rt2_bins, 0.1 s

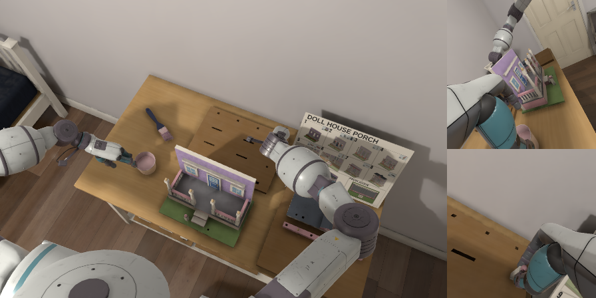R 817 -191 63, 0 -1 -100, 98 -20 1, 1, tips 21 42 153, 24 72 155, 8 54 93. L 490 348 174, 6 -25 -97, -22 94 -26, 46, tips 21 -12 153, 21 -103 154, 9 -54 93. Base. Camera 79 -208 1441, 42 15 -89, 32 -95 0

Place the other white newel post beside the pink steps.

0 128 128 128 128 128 128 255 128 133 126 129 124 126 128 128 127 128 128 128 128 128 128 156 128 128 128 128 128 128 128 128 128 128 128 128
